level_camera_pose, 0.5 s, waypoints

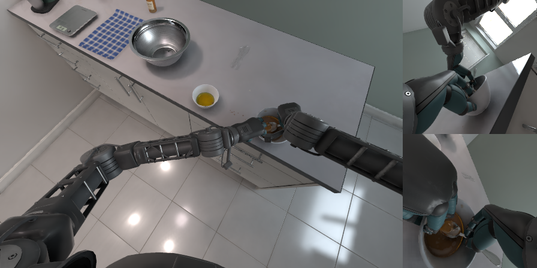R 311 529 248, 39 92 0, 1 0 100, 2, tips 15 36 124, 24 55 125, 6 53 124, -10 43 56. L 214 545 217, 51 81 28, -76 58 -29, 0, tips 17 -38 125, 27 -53 125, 5 -53 125, -12 -58 122. Base. Camera 1504, 0 93 36, 100 0 0
R578632312539592500501500600002t500500500i500500500m500500500r500500500 L553636304551581528424558471000t500500500i500500500m500500500r500500500 B500500500

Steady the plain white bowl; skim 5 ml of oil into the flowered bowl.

R576633312540592500500500600000t502509497i499496499m500496498 L554636304552581528424558471001t496480493i492513494m500503499r500504499
